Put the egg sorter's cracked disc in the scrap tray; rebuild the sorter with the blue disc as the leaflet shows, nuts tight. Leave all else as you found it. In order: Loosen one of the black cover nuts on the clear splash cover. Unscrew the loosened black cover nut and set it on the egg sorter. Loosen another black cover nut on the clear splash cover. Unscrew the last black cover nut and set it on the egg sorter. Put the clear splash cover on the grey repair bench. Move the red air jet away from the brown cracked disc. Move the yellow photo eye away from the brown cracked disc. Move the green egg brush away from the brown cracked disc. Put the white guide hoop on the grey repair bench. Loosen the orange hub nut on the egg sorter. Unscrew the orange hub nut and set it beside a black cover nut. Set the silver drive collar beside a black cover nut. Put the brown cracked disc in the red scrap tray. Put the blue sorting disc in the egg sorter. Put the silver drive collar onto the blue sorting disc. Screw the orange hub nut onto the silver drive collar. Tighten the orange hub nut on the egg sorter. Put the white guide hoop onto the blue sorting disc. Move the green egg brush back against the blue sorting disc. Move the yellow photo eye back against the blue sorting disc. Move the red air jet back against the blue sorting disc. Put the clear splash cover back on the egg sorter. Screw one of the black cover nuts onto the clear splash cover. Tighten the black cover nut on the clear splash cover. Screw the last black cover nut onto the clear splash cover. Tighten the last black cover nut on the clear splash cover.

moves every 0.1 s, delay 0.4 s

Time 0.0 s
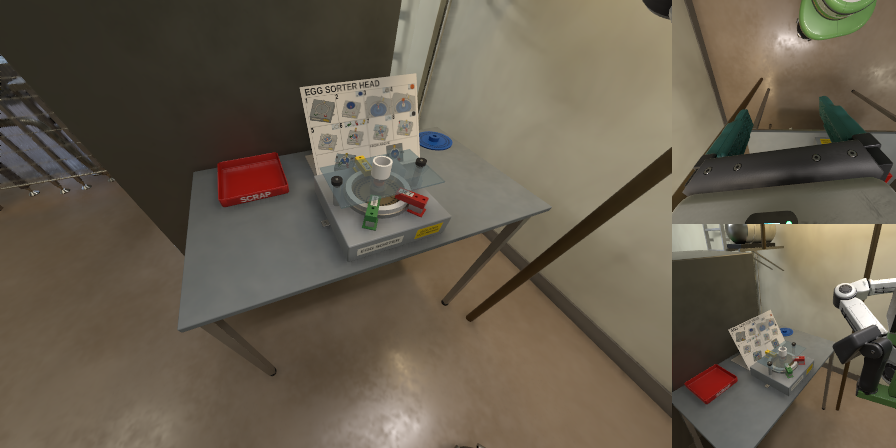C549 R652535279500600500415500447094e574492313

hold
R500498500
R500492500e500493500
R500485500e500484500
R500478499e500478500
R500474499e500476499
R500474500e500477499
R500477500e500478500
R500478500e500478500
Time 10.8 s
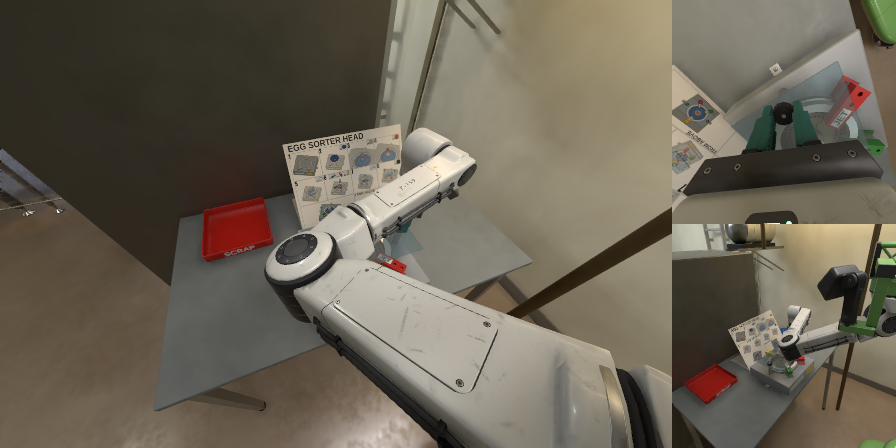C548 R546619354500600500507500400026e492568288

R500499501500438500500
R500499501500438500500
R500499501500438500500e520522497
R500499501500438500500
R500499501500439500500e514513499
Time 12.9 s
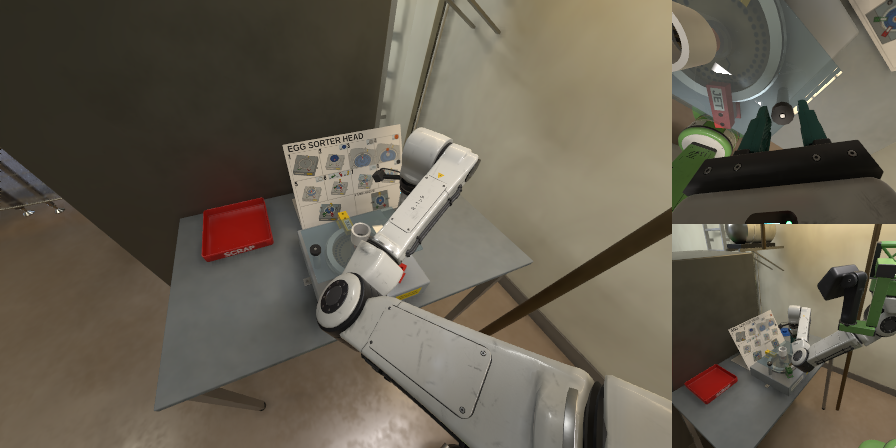C548 R547619355500600500540500592039e504586285

R500499500500559500500
R500499500500559500500
R500500500500558499500
R501500500500558499500e495484503
R500499500500559500500
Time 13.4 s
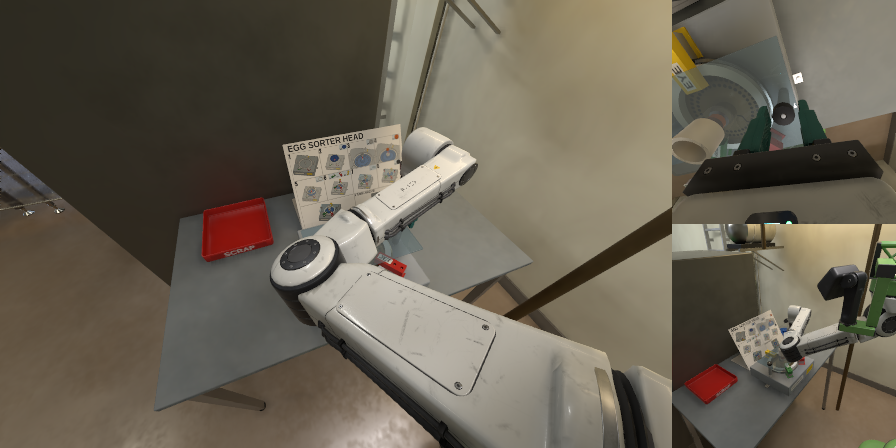C548 R547619354500600500599500510039e493568288

R500499500500559500500
R500499500500559500500
R500500500500559500500e497487502
R500500500500558499500
R500500500500558499500
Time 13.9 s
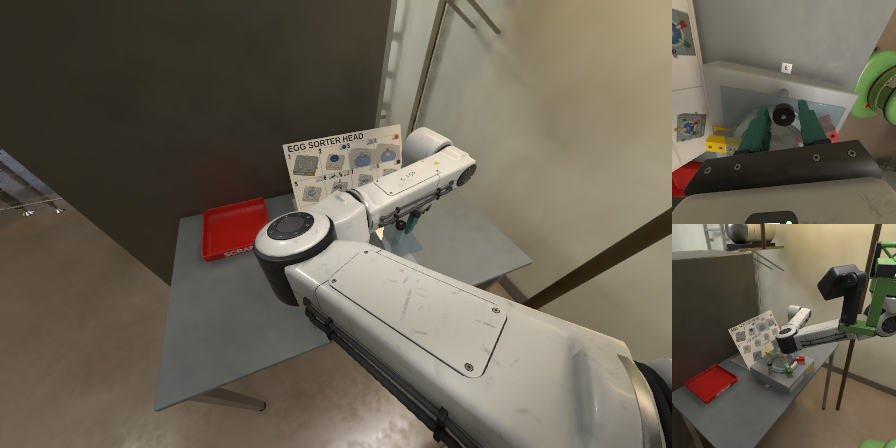C548 R547619354500600500557500418039e489558290

R500499500500559500500
R500499499500559500500
R500499500500559500500e499489502
R500500500500559500500
R500500500500559500500
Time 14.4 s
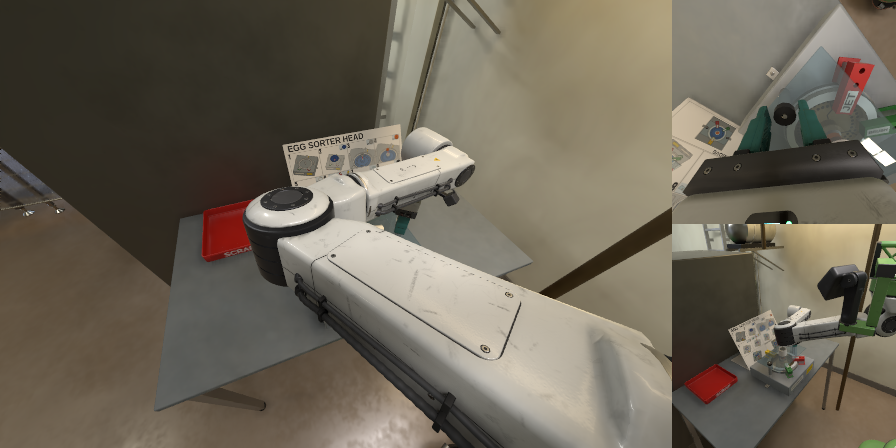C548 R547619355500600500455500411039e488550292

R500499500500554500460
R500499499500535500500
hold
hold
R500500500
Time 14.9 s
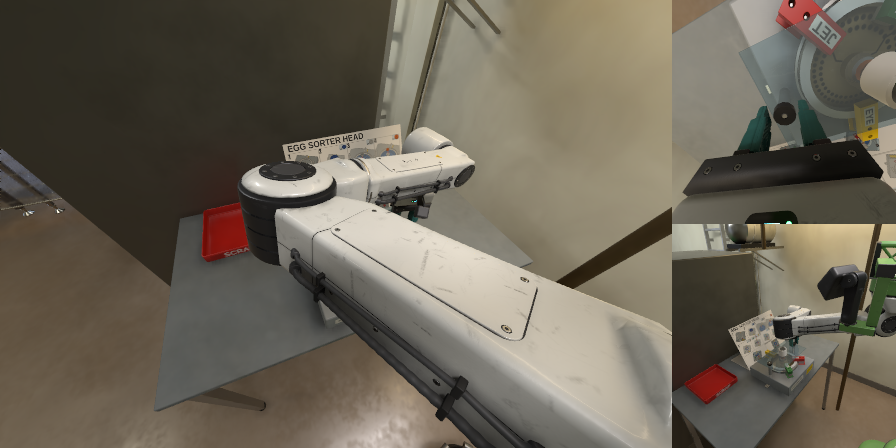C548 R547619354500600500400500497039e488542294

hold
hold
hold
R501500500500475500500
R501500500500450500500e499513496
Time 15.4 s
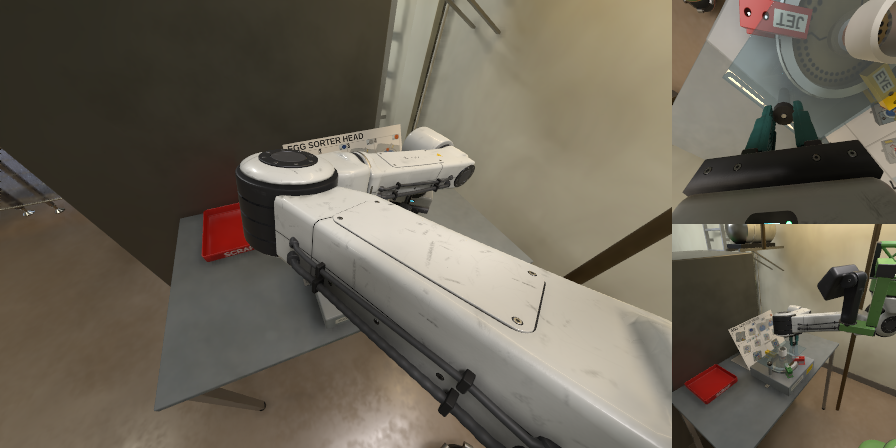C548 R547619354500600500404500528027e488540295

R501500500500439500500
R501500500500438500500
R501500500500438500500
R501500500500438500500e501517496
R501500500500438500500
R501500500500438500500
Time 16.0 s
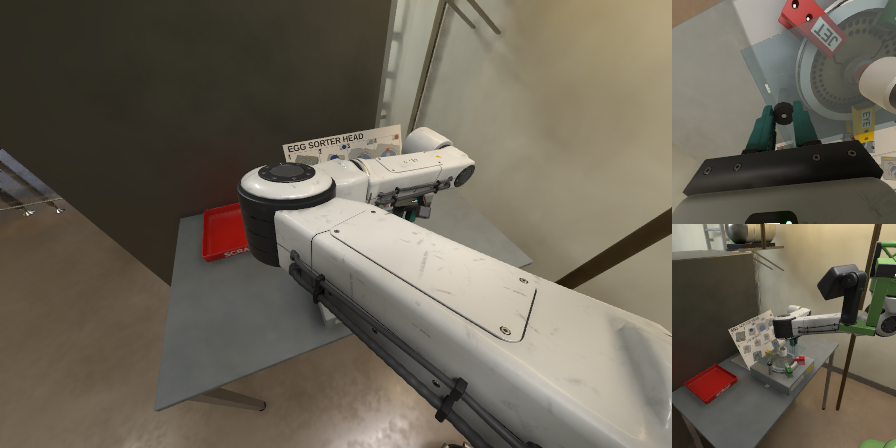C548 R547619354500600500404500472026e488544294

R501500500500438500500
R501500500500438500500e503519496
R501500500500438500500
R501500500500437500500
R501500500500437500500
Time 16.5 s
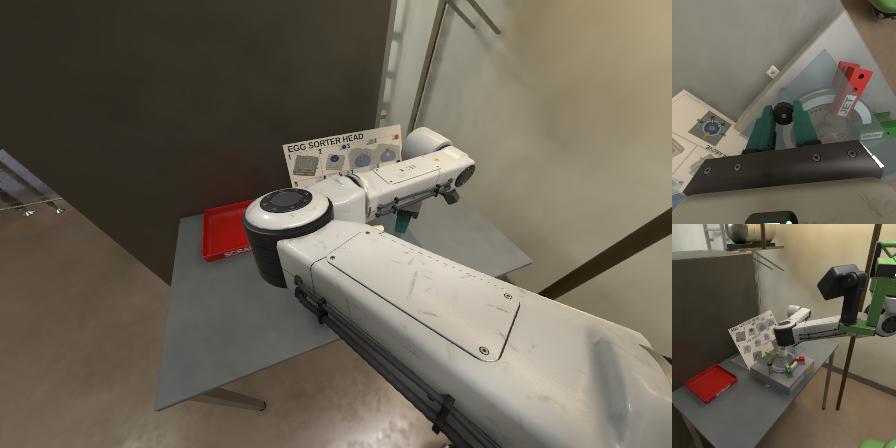C548 R547619354500600500483500401026e488552292

R501500500500438500500e507521496
R501500500500438500500
R501500500500438500500
R501500500500438500500
R501500500500438500500e511523496
